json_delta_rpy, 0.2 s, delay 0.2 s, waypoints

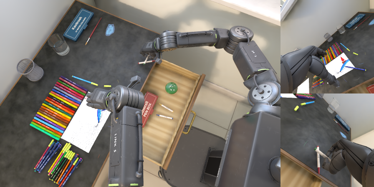R 529 -354 789, -9 1 -100, 99 -10 -9, 0, tips 15 30 90, 16 46 91, 5 37 56, -8 34 50, -18 34 45. L 568 -28 1018, 0 0 -100, -100 0 0, 81, tips 13 10 103, 18 -89 104, 3 -90 105, -11 -90 102, -24 -88 86. Camera 394 84 1653, 11 -27 -96, -93 -37 0

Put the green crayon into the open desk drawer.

{"right": {"position": {"x": -96.7, "y": 20.1, "z": -17.9}, "rotation": {"roll": -0.3, "pitch": -4.3, "yaw": 12.9}, "thumb": {"thumb_x": -0.4, "thumb_y": 2.1, "thumb_z": -1.1}, "index": {"index_x": 0.9, "index_y": -2.5, "index_z": -1.1}, "ring": {"ring_x": -0.1, "ring_y": 0.1, "ring_z": -0.2}, "little": {"little_x": 0.3, "little_y": 0.0, "little_z": 0.4}}, "left": {"position": {"x": -0.3, "y": 0.1, "z": 0.1}, "rotation": {"roll": 0.0, "pitch": -0.1, "yaw": 0.0}}}
